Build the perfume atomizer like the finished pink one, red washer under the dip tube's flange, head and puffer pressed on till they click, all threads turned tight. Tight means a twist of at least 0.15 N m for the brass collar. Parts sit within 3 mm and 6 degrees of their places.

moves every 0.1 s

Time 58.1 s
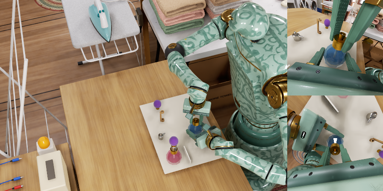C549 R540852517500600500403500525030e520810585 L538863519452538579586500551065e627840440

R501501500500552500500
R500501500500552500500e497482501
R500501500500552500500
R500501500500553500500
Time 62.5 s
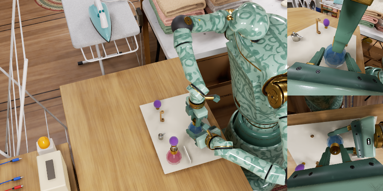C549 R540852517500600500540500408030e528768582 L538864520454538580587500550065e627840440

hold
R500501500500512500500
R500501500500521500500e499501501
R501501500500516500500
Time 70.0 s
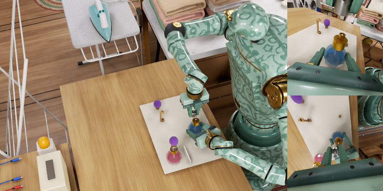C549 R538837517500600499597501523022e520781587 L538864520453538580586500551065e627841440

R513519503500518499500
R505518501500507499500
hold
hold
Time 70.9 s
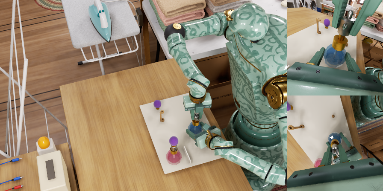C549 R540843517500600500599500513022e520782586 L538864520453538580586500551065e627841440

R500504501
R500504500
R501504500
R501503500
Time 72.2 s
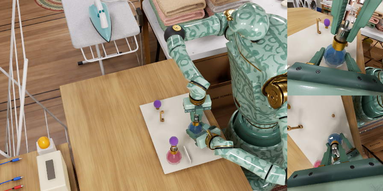C549 R540847517500600500599500513022e519784586 L538864520453538580586500551065e627841440

R501511500
R501511500
R501512500
hold
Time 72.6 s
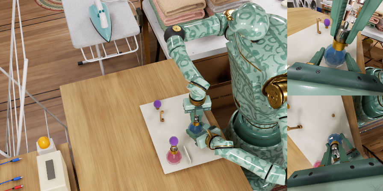C549 R540847517500600499599500512022e519785586 L538864520453538579586500551065e627841440

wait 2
R501505500
R501501500
R501500500
hold
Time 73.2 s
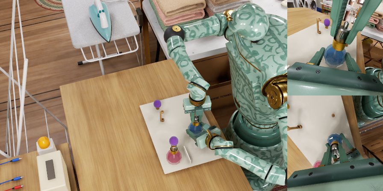C549 R540848517500600500599500513022e519785586 L538864520453538580586500551065e627841440

R501499501
hold
R501500500500500500514
R501500500
hold
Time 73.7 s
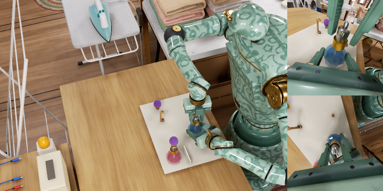C549 R540847517500600500599500513036e520785586 L538864520453538580586500551065e627841440

hold
R500499501500500500503
R500489501
R499476501500498500506
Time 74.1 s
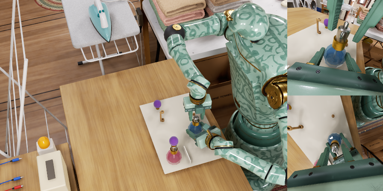C549 R540844517500600500599500513045e520783586 L538864520453538580586500551065e627841440

R492467507500489500500
R484467515500477499500
R476483524500464499500
R470500529501456500504
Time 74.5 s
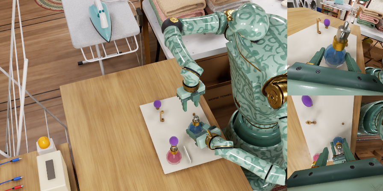C549 R532833525501600499586499551049e517780594 L538864520453538580586500551065e627841440

R468510531502453502500
R468512531503453503500
R467512530504454507500e491528524
R467511529504455510500e493528525
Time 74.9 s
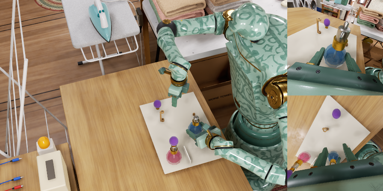C549 R518837538493600502534501594049e512792606 L538864519453538580586500551065e627841440

R469510527503458514500e495528526
R470509524502460516503e496531529
R470509522499462518500e500540533
R471509520497463518500e505551537
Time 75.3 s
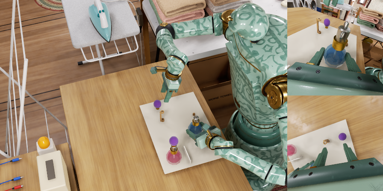C549 R505841548471595491475501597052e510807619 L538864519453538580586500551065e627841439

R474513518494465516500
R478520516494469514500
R486525511496480510500
R494525505498492505500
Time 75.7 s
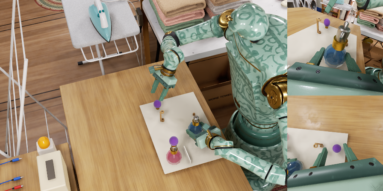C549 R497849554462588472441500581052e518832633 L538864520453538580586500551065e627841439

R499517500
hold
hold
hold
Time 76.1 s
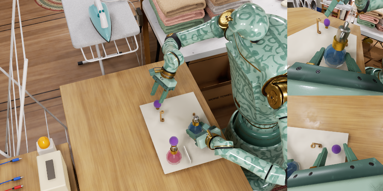C549 R496852554461588472441500581052e520836634 L538864520453538580586500551065e627841439

R500510500500499500500
R500520500
R500525500e512519502
R500524500e513518502
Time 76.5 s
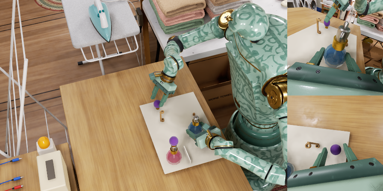C549 R496860554462588472441500580052e523841635 L538864520453538580586500551065e627841439

R500520500
R500515500499500500500
R501509500
hold
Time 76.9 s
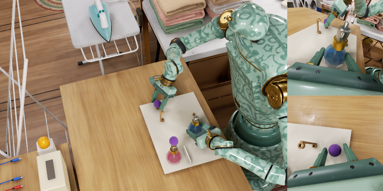C549 R496865554462588471441501580052e527845636 L538864520453538580586500551065e627841440

hold
R500501500500500500480
hold
hold
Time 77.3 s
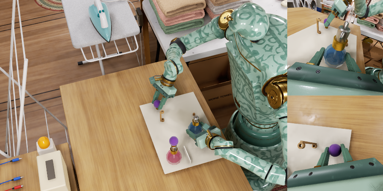C549 R496865554462588471441501580036e527845636 L538864520453538580586500551065e627841440

hold
hold
R501501500500500500494
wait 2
R500501500
R500499500
R500489500
R502477499500499500500
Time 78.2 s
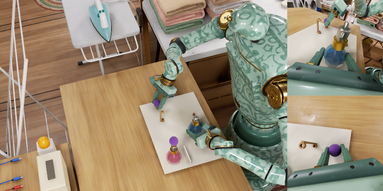C549 R496863554462588471440501580036e526844635 L538864520453538580586500551065e627841440

R510467491500495500500
R520463482500491500500
R531465473500486500500
R539469467500482500500e486479467
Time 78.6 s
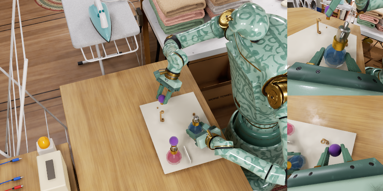C549 R502850548464587467433500574036e519834629 L538864520453538580586500551065e627841440

R542471463500480500500e489481462
R543472462500480500500e492479460
R544472463500480500500e495477459
R544473463500480500500e499479458
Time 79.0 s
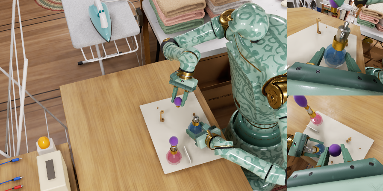C549 R522835530476588458413500549036e515825612 L538864520453538580586500551065e627841440

R543477463500480499500e503483457
R540483466499481499500e507490460
R528500477499487500500e510506475
R514516489499494500500
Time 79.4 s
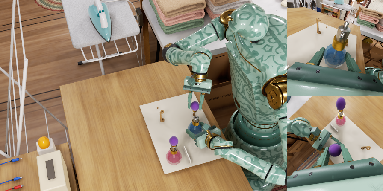C549 R538829517488588454403500525036e517821596 L538864520453538580586500551065e626841440

R504516497
hold
R500501501500500500500
hold
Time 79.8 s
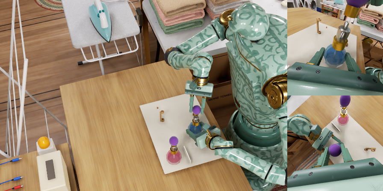C549 R539832516489587453403500524036e519825596 L538864520453538580586500551065e627841440

hold
R500504500
R500507500
R500508501
R500508501
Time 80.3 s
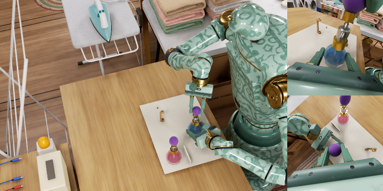C549 R539834516489587453403500524036e520827596 L538864520453538580586500551065e627841440

R501507500
R501506500
hold
hold
